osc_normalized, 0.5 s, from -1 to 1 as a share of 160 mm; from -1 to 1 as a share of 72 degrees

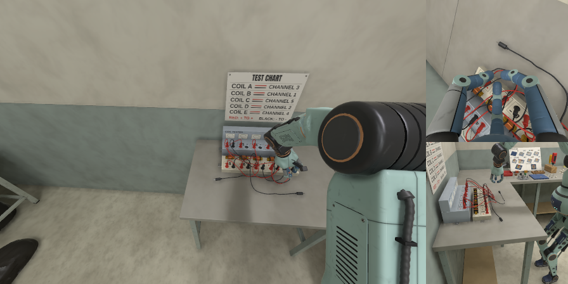R 500 -133 133, 2 -51 -86, 1 86 -51, 15, tips 0 -15 146, 14 8 147, -13 8 147. Base. Camera 56 215 691, 75 5 -66, 6 -100 0

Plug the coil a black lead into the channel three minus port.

[-0.217, -0.197, -0.455, -0.132, 0.009, 0.039, 0.79, 0.000, 0.000, 0.000, 0.000, 0.000, 0.000, 0.000, 0.000, 0.000, 0.000, 0.000, 0.000]
